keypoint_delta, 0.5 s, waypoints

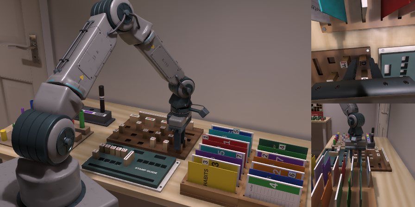R 90 682 1163, 0 100 0, -40 0 -92, 31. Base. Camera 1532, 0 41 91, 100 -1 0

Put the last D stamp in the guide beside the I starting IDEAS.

R500513500492501481509501520 B500500500
